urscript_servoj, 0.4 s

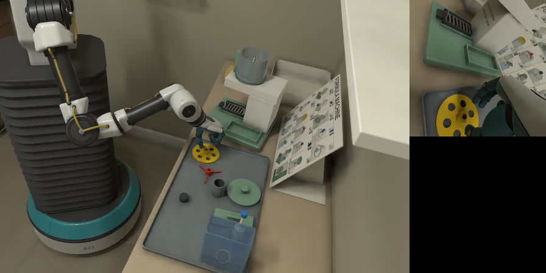R joints 9 34 107 33 -72 -6, 486 -377 821, 3 -10 -99, 97 24 0, 37, tips 15 21 125, 24 73 125, 6 74 125, -10 40 66, -21 39 60. Torso joints 319. Base. Camera 158 -1181 1633, 27 69 -67, 96 -27 11
servoj([0.1496, 0.5920, 1.8705, 0.5776, -1.2561, -0.0993])
rq_move(156)
set_thumb([0.015, 0.021, 0.125])
set_index([0.024, 0.073, 0.125])
set_middle([0.006, 0.074, 0.125])
set_ring([-0.010, 0.040, 0.066])
set_little([-0.021, 0.039, 0.060])
set_torso([0.319])
set_base([0.000, 0.000, 0.0000])

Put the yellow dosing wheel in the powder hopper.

servoj([0.1365, 0.5424, 1.8112, 0.5434, -1.2005, -0.1441])
rq_move(179)
set_thumb([0.015, 0.024, 0.125])
set_index([0.024, 0.069, 0.126])
set_middle([0.006, 0.070, 0.126])
set_ring([-0.010, 0.040, 0.067])
